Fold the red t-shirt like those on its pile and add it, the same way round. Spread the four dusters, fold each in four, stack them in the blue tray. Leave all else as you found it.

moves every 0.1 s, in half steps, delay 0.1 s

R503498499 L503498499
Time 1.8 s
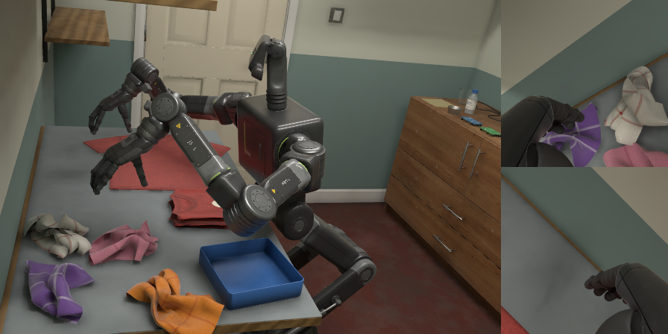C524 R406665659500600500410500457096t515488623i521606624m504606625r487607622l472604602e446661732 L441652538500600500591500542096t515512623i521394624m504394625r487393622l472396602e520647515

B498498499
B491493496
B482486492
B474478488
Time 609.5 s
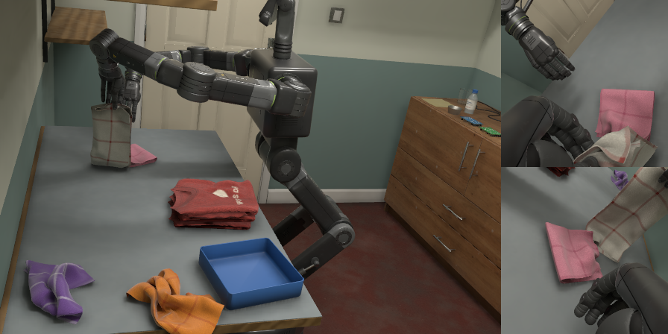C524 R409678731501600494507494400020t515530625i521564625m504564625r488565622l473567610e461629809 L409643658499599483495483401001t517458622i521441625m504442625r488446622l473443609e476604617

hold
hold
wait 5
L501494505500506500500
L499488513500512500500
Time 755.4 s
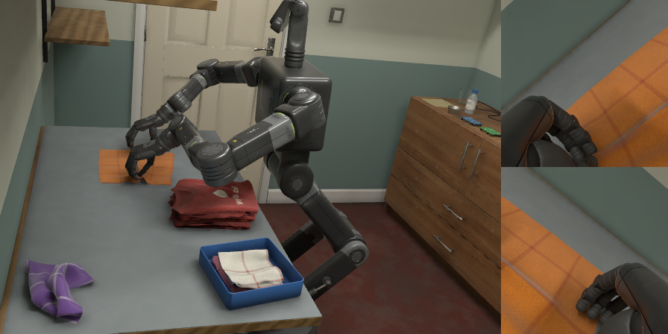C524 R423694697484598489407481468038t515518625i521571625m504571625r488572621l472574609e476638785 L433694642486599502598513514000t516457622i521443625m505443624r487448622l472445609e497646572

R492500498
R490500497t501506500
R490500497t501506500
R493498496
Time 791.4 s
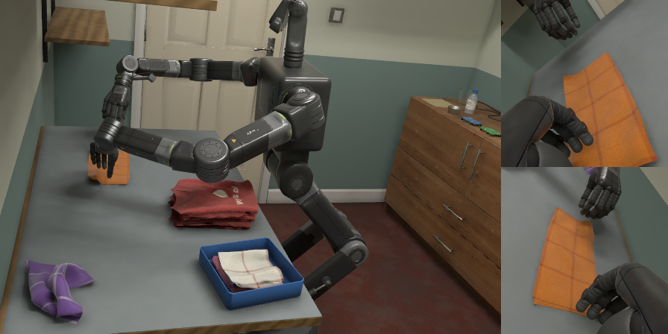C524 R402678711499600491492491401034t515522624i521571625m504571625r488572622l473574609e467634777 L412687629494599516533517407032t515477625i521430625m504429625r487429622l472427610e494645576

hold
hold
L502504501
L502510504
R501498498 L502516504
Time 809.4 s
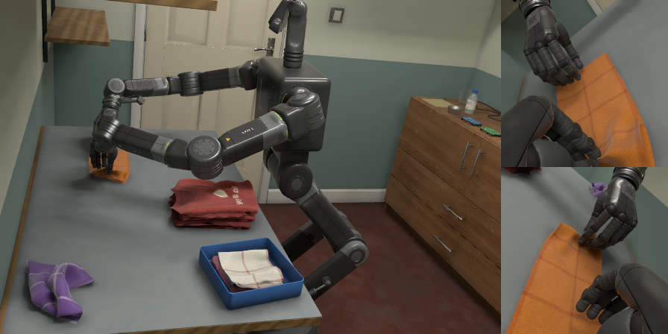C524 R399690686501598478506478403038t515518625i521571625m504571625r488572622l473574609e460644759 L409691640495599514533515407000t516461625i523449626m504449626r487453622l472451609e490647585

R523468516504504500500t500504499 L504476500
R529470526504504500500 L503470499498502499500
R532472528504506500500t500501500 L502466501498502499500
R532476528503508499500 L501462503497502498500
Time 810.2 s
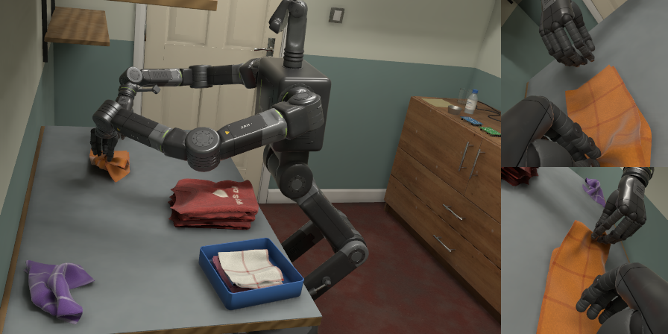C524 R410681697498598480494480402034t515522624i521571625m504571625r488572622l473574609e470640777 L409678641497599510532510406000t516461625i523449626m504449626r487453622l472451609e487640584

R528488523494512499500e529488541 L504452493
R524492521496510500500 L503450490500502500500
R522494518496508500500 L505450487500502500500e495470492
R515496509497504501500 L505450487498502499500
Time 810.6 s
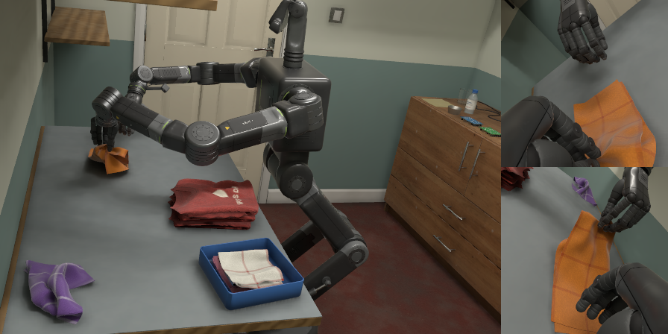C524 R415680701497597477487477404034t515522624i521571625m504571625r488572622l473574609e476638785 L410669639497600509530509405000t516461625i523449626m504449626r487453622l472451609e486635583

L506450485498502499500
L506452485
L506452482500504500500
L507450481
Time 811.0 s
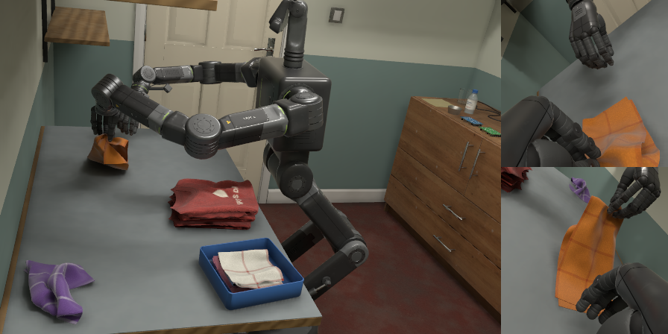C524 R415680701497597476486476404034t515522624i521571625m504571625r488572622l473574609e477638785 L410659636498600508529509405000t516461625i523449626m504449626r487453622l472451609e486630582

L507454481
L508456479
L509458477
L508458475
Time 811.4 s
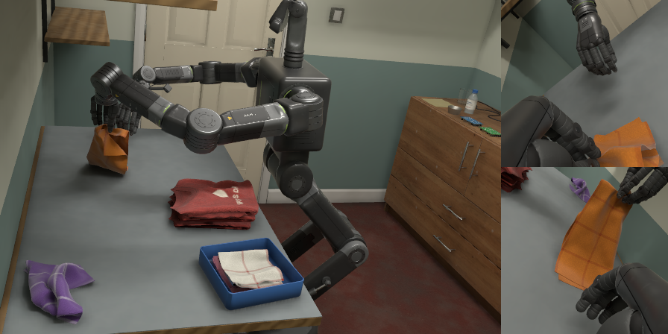C524 R415680701497597476486476404034t515522624i521571625m504571625r488572622l473574609e477638785 L411651633498600508528509404000t516461625i523449626m504449626r487453622l472451609e486627581

L507460476500502500500
L507464476
L509466477
L510468476
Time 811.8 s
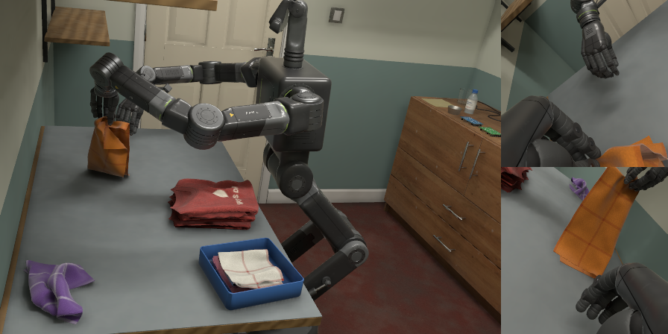C524 R415680701497597476486476404034t515522624i521571625m504571625r488572622l473574609e477638785 L412643628498600508527508404000t516461625i523449626m504449626r487453622l472451609e486622579

L510470476
L508474479
L507478481500502500500e503482495
L505486487
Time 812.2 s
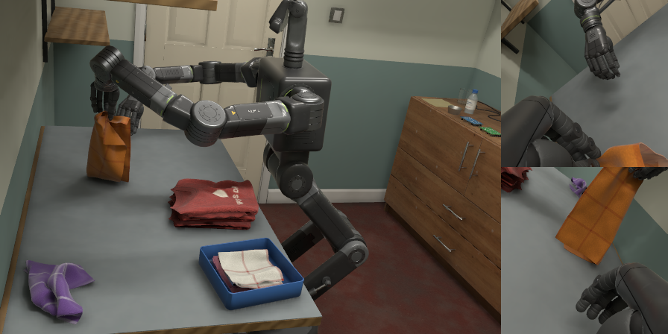C524 R415680701497597476486476404034t515522624i521571625m504571625r488572622l473574609e477638785 L413638623498600508527509404000t516461625i523449626m504449626r487453622l472451609e487619577

hold
hold
hold
hold
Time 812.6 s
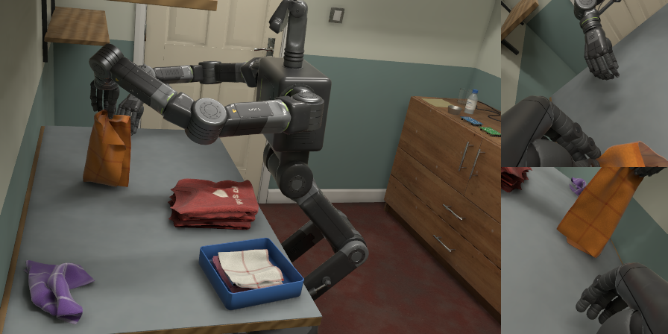C524 R415680701497597476486476404034t515522624i521571625m504571625r488572622l473574609e477638785 L414637623498600508526508404000t516461625i523449626m504449626r487453622l472451609e487618577

hold
hold
hold
hold
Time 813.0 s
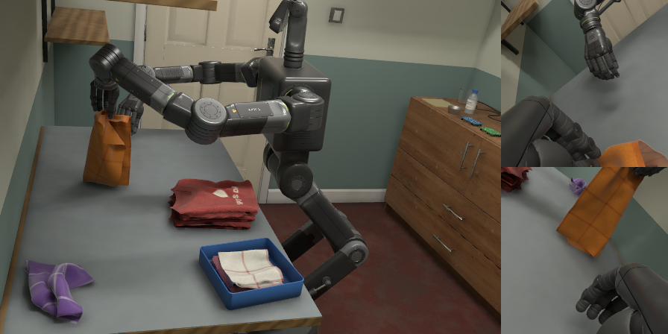C524 R415680701497597476486476404034t515522624i521571625m504571625r488572622l473574609e477638785 L414637623498600508526508404000t516461625i523449626m504449626r487453622l472451609e487618577

hold
hold
hold
hold
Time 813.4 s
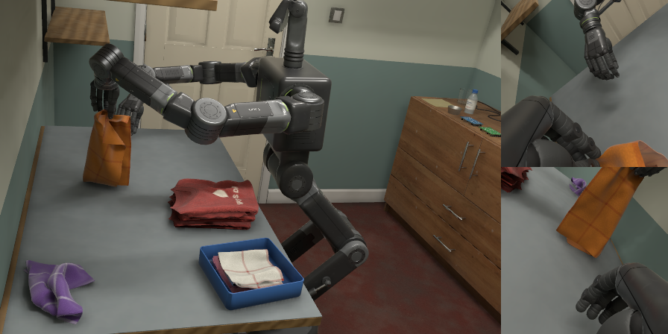C524 R415680701497597476486476404034t515522624i521571625m504571625r488572622l473574609e477638785 L414637623498600508526508404000t516461625i523449626m504449626r487453622l472451609e487618577

hold
L500502507
L498506515
L496508523497498501500
L496510526
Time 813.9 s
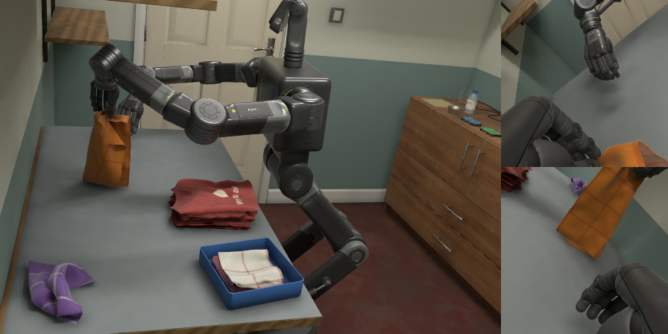C524 R415680701497597476486476404034t515522624i521571625m504571625r488572622l473574609e477638785 L413639625498600508527508404000t516461625i523449626m504449626r487453622l472451609e486619578

L497512528
L495514527
L494516529498500499500
L493518531
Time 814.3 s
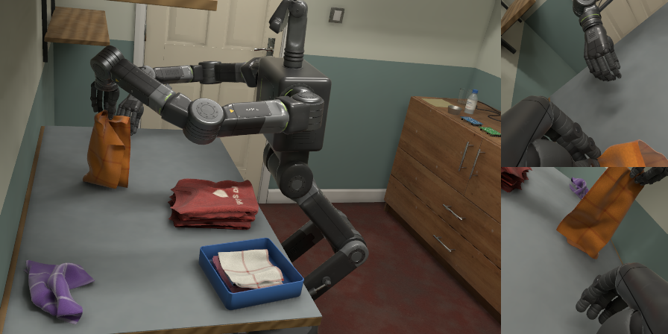C524 R415680701497597476486476404034t515522624i521571625m504571625r488572622l473574609e477638785 L411641631498600507527507404000t516461625i523449626m504449626r487453622l472451609e485620581

L495520532497500501500
L495522532497500501500
L495522532497500501500
L495524532497500501500
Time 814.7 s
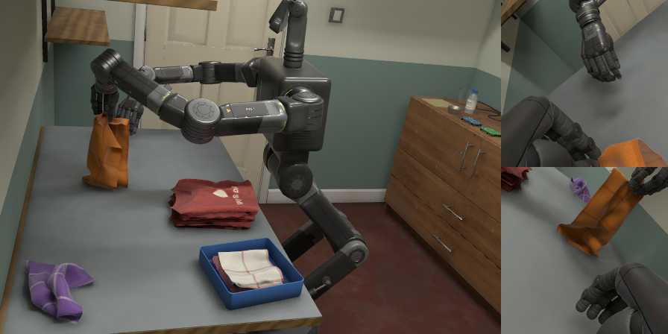C524 R415680701497597476486476404034t515522624i521571625m504571625r488572622l473574609e477638785 L410646637499600505527505404000t516461625i523449626m504449626r487453622l472451609e483622586

L494526534498500499500
L493526531498500499500
L495526532497500501500
L495526532497500501500
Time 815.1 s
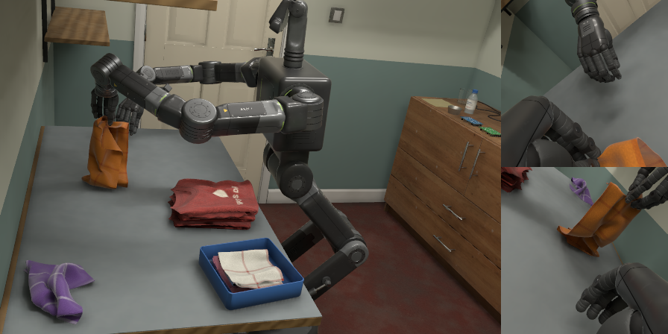C524 R415680701497597476486476404034t515522624i521571625m504571625r488572622l473574609e477638785 L408652644499600503527503404000t516460625i523449626m504449626r487453622l472451609e481624591

L495528532
L493528531498500499500e491502527
L494528529
L495526527497500501500
